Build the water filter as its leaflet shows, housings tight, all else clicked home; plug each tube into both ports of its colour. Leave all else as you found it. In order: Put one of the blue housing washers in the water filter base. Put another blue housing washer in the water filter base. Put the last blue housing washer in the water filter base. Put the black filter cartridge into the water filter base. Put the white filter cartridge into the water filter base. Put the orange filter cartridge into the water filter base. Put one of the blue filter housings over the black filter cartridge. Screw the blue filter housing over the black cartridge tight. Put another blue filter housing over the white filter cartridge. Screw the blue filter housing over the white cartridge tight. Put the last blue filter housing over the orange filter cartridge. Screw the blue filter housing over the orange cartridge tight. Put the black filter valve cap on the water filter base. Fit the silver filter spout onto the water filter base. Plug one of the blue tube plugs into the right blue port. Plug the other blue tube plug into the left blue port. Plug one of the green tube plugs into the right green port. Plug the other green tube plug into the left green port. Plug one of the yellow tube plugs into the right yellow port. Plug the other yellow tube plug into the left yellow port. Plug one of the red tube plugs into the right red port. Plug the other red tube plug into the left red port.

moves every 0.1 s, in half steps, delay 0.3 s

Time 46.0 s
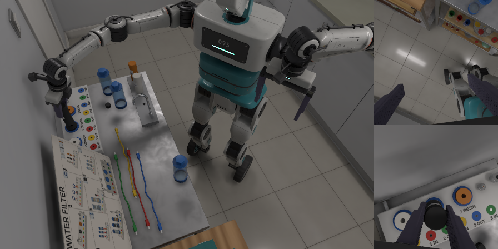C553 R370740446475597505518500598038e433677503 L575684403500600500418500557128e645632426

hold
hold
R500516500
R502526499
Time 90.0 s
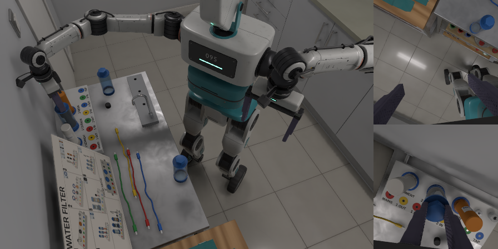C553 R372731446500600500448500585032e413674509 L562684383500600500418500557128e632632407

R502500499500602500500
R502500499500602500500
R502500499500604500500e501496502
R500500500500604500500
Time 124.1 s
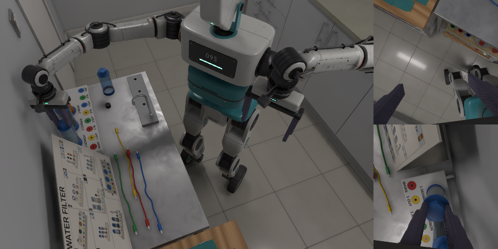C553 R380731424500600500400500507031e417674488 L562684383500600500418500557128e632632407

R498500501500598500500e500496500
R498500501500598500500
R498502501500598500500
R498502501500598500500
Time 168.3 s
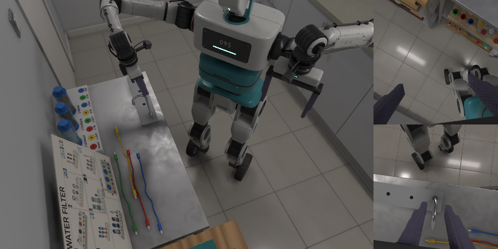C553 R459723461519598507533500405036e426664528 L581684404500600500415500552128e649632432

R499524498499502498500
R499546498
R500552500
R503548501
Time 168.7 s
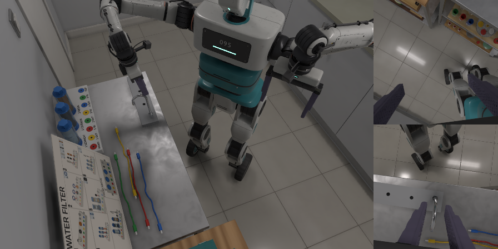C553 R459723461519598507532500405036e426665528 L581684404500600500415500552128e649632432

R504548502
R504548502
R503548501
R503546501e499510498
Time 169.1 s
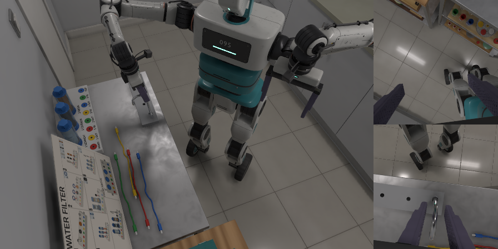C553 R459734461520598507532500405036e425669529 L581684404500600500415500552128e649632432

R503532501
R502514499
hold
hold
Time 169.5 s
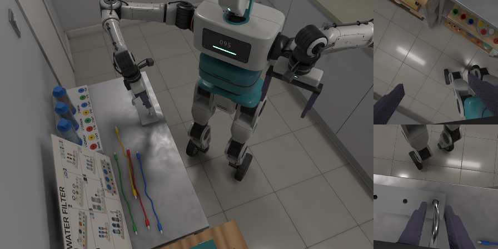C553 R460745461520598507531500405036e425672529 L581684404500600500415500552128e649632432

R500500500499500498464
hold
hold
hold
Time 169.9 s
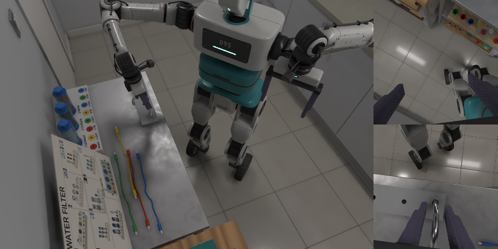C553 R460746461520598506532500405036e425673528 L581684404500600500415500552128e649632432

hold
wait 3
R497480499
R495460499501504502500
R485454502501518502500
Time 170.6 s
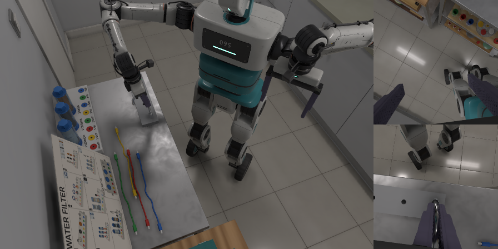C553 R460746461521598506531499405009e425673529 L581684404500600500415500552128e649632432

R472462507499536503500
R456474512498548501500
R443484517500552500500
R436490521501554502500e504502551
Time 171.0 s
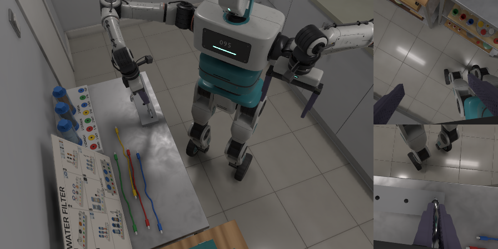C553 R458739461521598505526500403009e425671530 L581684404500600500415500552128e649632432

R436494521501554502500
R435494520501554502500
R433494521501554502500
R433494521501554502500
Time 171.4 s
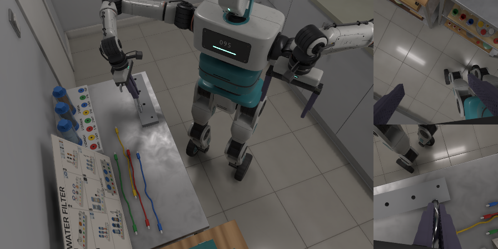C553 R447735465520598497487499401009e425672542 L581684404500600500415500552128e649632432

R434494522501554502500
R433494523501554502500
R432494522501554502500
R432494522503554501500
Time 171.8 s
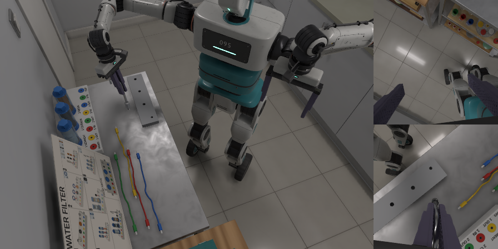C553 R432734469517598489448499415009e427675551 L581684404500600500415500552128e649632432

R433494523503554501500
R433494523501554502500
R433494523501554502500
R433496523503554501500
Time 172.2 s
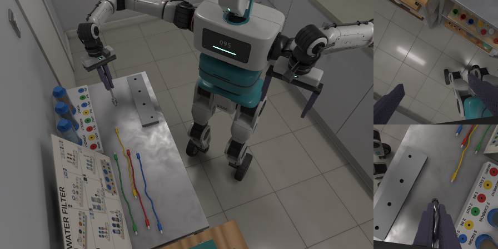C553 R417732474511598484417500444009e428677557 L581684404500600500415500552128e649632432

R433496523503556501500
R433494523501556502500e502490499
R433494523501554502500e499492498
R432494522500554500500e497496490
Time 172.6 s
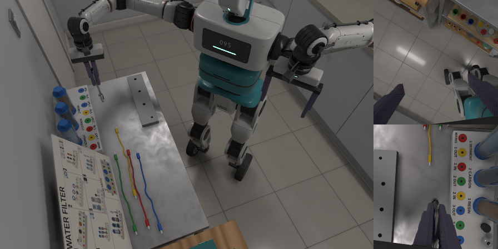C553 R402731479503598483402500482009e429678559 L581684404500600500415500552128e649632432

R433498523502554499500e496492486
R432496522503554501500
R432494522503554501500
R431496520501554502500
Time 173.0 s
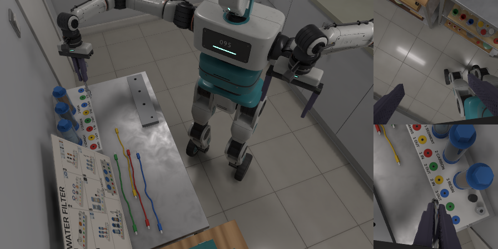C553 R387730485496599484403501525009e429677558 L581684404500600500415500552128e649632432

R431498520501554502500
R432498519500554500500
R431496517500554500500
R431498517503554501500
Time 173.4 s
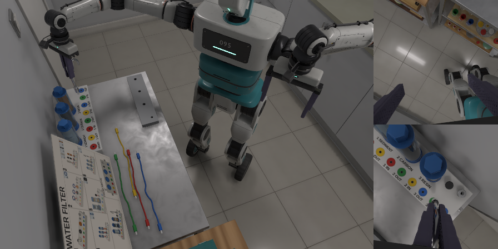C553 R371729489491599488422500562009e427674553 L581684404500600500415500552128e649632432

R436500514503550501500
R461500509501530502500
R488500503501510502500
R498498501
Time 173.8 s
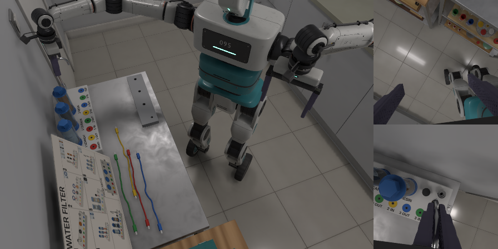C553 R356729494488599493454501589009e425672541 L581684404500600500415500552128e649632432

hold
hold
hold
hold
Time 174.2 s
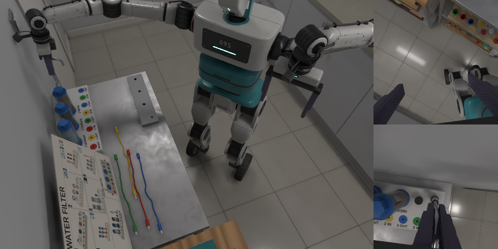C553 R351729495486599495467500594009e425671535 L581684405500600500415500552128e649632432

R500508500
R500518500
R500522500
R502518499
R502518499
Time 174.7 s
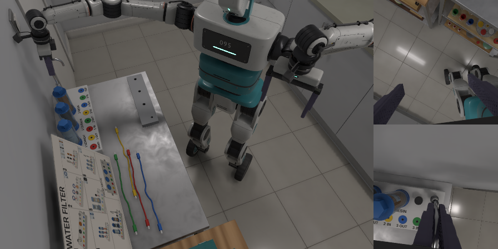C553 R351730495486599496466500594009e425672535 L581684404500600500415500552128e649632432

R500518500
hold
hold
R500500500
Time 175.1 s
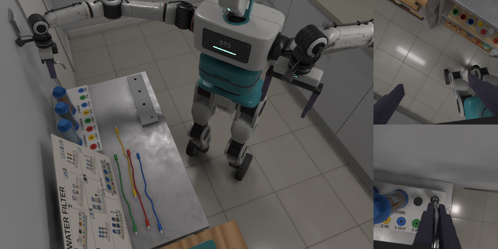C553 R351734494486599496466500594009e425673536 L581684404500600500415500552128e649632432

hold
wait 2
R501510502
R501520502
R500520500
